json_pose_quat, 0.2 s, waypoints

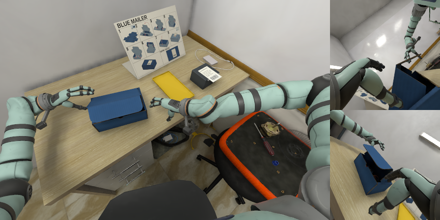R 444 -73 114, 22 34 -91, 66 64 40, 79, tips 13 -5 104, 18 86 105, 4 87 105. L 535 207 145, 12 -80 -60, -9 59 -80, 81, tips 13 11 103, 18 -89 104, 4 -90 105. Base. Head -12 47. Camera 150 -16 572, 55 -14 -83, -20 -98 3
{"right": {"position": [0.444, -0.073, 0.114], "rotation": [0.037, 0.370, 0.906, 0.203], "gripper": 0.079, "thumb": [0.013, -0.005, 0.104], "index": [0.018, 0.086, 0.105], "middle": [0.004, 0.087, 0.105]}, "left": {"position": [0.535, 0.207, 0.145], "rotation": [0.032, -0.066, 0.891, -0.449], "gripper": 0.081, "thumb": [0.013, 0.011, 0.103], "index": [0.018, -0.089, 0.104], "middle": [0.004, -0.090, 0.105]}, "base": [0.000, 0.000, 0.000], "head": [-0.209, 0.819]}

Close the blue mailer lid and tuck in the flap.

{"right": {"position": [0.422, -0.036, 0.138], "rotation": [0.110, 0.286, 0.928, 0.210], "gripper": 0.057, "thumb": [0.013, 0.006, 0.104], "index": [0.018, 0.074, 0.105], "middle": [0.004, 0.075, 0.105]}, "left": {"position": [0.535, 0.189, 0.136], "rotation": [0.031, -0.066, 0.917, -0.392], "middle": [0.003, -0.090, 0.106]}, "base": [0.000, 0.000, 0.001]}
